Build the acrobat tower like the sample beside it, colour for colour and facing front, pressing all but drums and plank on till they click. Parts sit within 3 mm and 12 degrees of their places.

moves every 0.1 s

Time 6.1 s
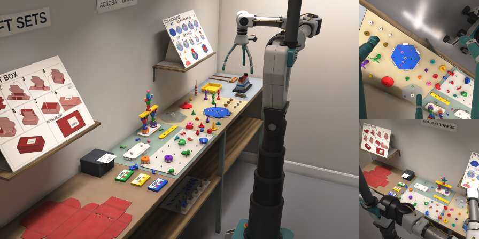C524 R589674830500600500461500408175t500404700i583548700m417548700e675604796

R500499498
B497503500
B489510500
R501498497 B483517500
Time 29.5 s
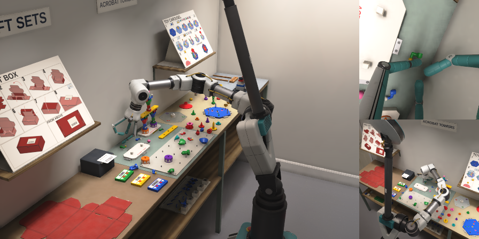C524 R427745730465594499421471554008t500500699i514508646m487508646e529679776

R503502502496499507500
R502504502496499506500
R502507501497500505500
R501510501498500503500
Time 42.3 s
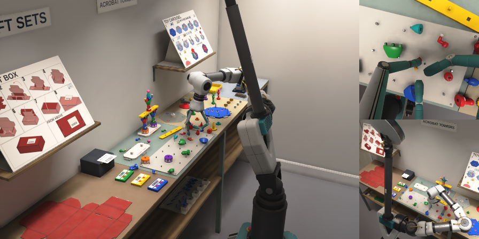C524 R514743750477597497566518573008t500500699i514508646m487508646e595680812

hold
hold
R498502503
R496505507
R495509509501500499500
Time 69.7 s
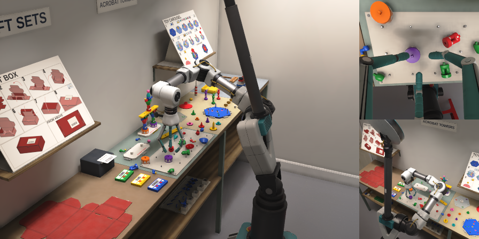C524 R489737694499600505583498555047t500470700i526515700m474515699e530659769

R492511492
R497507495497500500500
hold
hold
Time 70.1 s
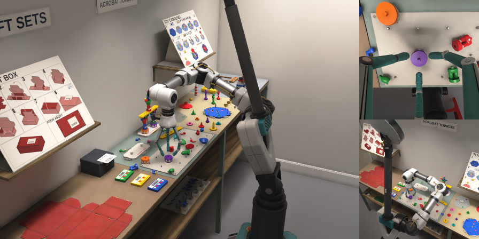C524 R487740692500600500583500555047t500470700i526515700m474515699e529663770

hold
R500499499
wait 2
R500507499500503500500
R501515499500505500500
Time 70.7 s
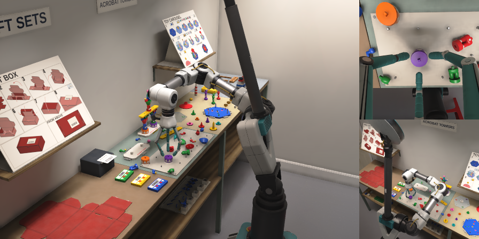C524 R487741692500600500584500554047t500470700i526515700m474515699e529663770

R501521499
R501521499500504500500
R501515499
hold
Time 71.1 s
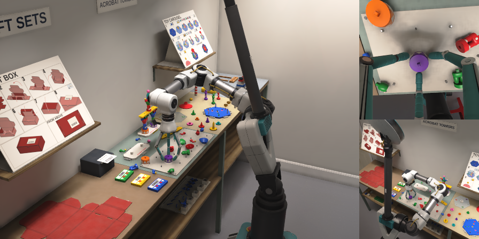C524 R487747692500600500586500551047t500470700i526515700m474515699e528666770

hold
Rt500503500i496498499m502499500
Rt500505500i494497499m504498500
Rt500505500m504498500
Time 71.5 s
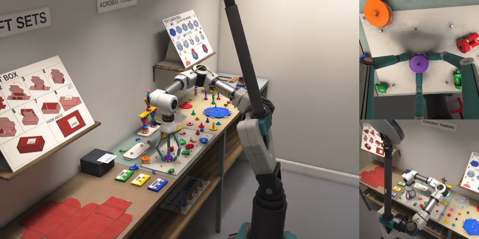C524 R487748692500600500586500550039t500474700i522513699m477514699e528667770

Rt500505500i496498500m504498500
Rt500500499i501500500m500500501
Rt500504499i495497499m505497499
Rt500509498i489493497m510494497
Rt500512497i485491495m514492495
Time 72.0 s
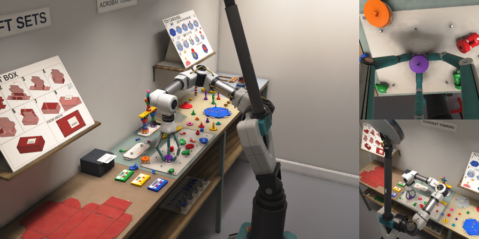C524 R487748692500600500586500550037t500475699i521512699m478513700e528667770

Rt500510497i488493496m511493496
hold
Rt500507498i491495497m509494497
hold
Ri491494497
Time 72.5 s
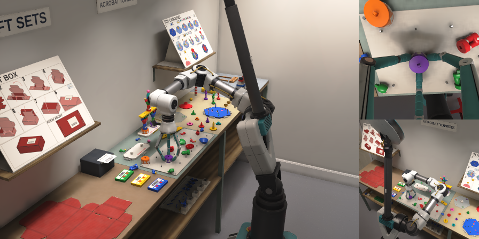C524 R487748692500600500586500550036t500475699i521512699m478513699e528667770

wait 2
R500495499
R500491499
R497485502
R493481506500502500500
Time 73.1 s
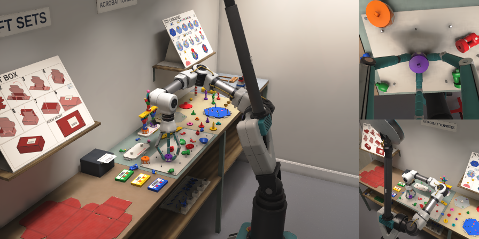C524 R487746692500600500586500550036t500475699i521512699m478513699e529666770

R485479514500504500500
R476479523500507500500e507494506
R466481532500510500500
R458484540501512500500
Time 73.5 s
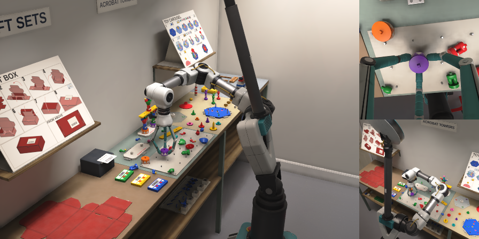C524 R481740698500600499589500545036t500475699i521512699m478513699e531664772

R453488545501514500500
R451491547501514500500
R451494548500514500500
R452496547500514501500
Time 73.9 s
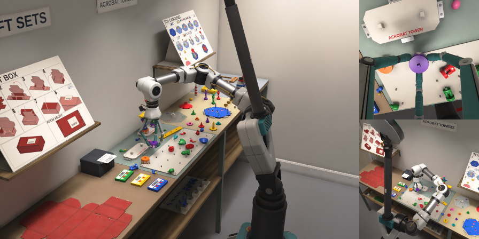C524 R466737712501600500595499532036t500475699i521512699m478513699e531665773

R456501543500513501500
R462505537501511501500
R471510527501508501500
R481512518501505501500
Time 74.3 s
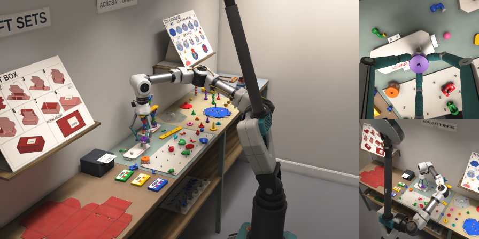C524 R454738725501600499598500520036t500475699i521512699m478513699e529668772

R490510509
hold
hold
hold
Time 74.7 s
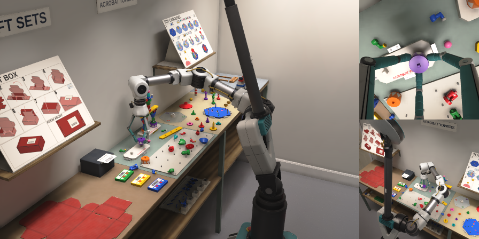C524 R451741727500600500598500518036t500475699i521512699m478513699e529670772

hold
R501502499
R501506498500499500500
R501509498
R500511498
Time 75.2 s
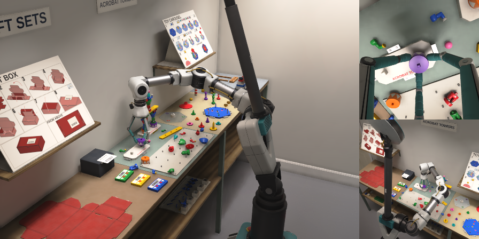C524 R451743727500600500598500518036t500475699i521512699m478513699e528670773

R500510499500499500500e498505500
R501509499
hold
hold
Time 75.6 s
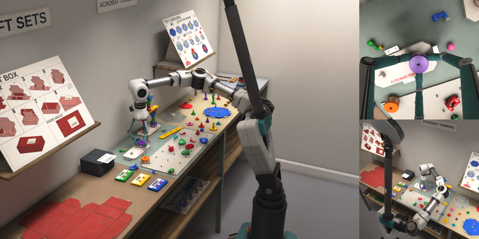C524 R451746727500600500598500519036t500475699i521512699m478513699e528671773

hold
hold
Rt500503500i495497499m504497499
Rt500499500i500500501m500500501
Ri501500500m499501500
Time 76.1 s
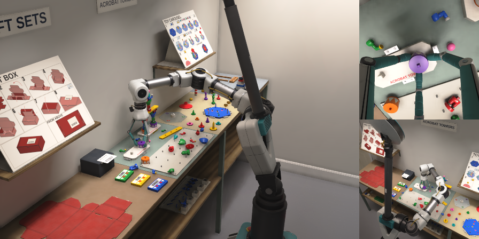C524 R451746727500600500598500519038t500474699i521512700m477513700e528671773

Rt500499500i501501500m499501500
Rt500499499i502501499m499501499
Rt500499500
hold
